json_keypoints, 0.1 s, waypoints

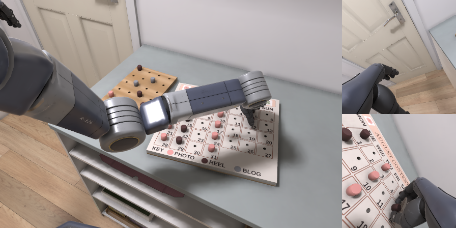R 494 -588 797, 4 -29 -96, 99 12 0, 9, tips 15 28 124, 16 60 126, 7 45 63, -10 43 55, -22 42 50. L 514 207 1006, 0 0 -100, -100 0 0, 96, tips 15 12 123, 21 -106 124, 4 -106 125, -13 -107 122, -28 -104 102. Base. Camera -80 -486 1353, 69 18 -70, 23 -97 -3
{"right": {"points": [489.5, -553.2, 911.2, 479.2, -590.2, 796.5, 508.5, -586.8, 796.6], "thumb": [14.9, 27.8, 124.1], "index": [15.8, 60.0, 125.7], "middle": [6.8, 44.6, 62.9], "ring": [-10.0, 43.4, 55.4], "little": [-21.9, 41.6, 50.4]}, "left": {"points": [514.7, 206.8, 1125.7, 456.3, 206.8, 1005.9, 572.3, 206.8, 1005.6], "thumb": [15.0, 12.0, 123.1], "index": [21.1, -105.7, 124.2], "middle": [4.0, -106.2, 125.3], "ring": [-12.6, -106.9, 121.5], "little": [-28.2, -104.4, 102.2]}, "base": [0.0, 0.0, 0.000]}

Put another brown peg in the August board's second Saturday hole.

{"right": {"points": [491.1, -544.2, 934.7, 474.2, -580.9, 819.7, 516.0, -576.2, 819.8], "thumb": [14.9, 19.8, 124.2], "index": [14.8, 71.0, 125.7], "middle": [6.8, 41.6, 66.9], "ring": [-10.0, 39.4, 59.4], "little": [-21.9, 40.6, 53.4]}, "left": {"points": [514.4, 207.4, 1125.9, 456.2, 207.3, 1006.0, 572.2, 207.4, 1005.8]}, "base": [0.1, -0.1, 0.000]}
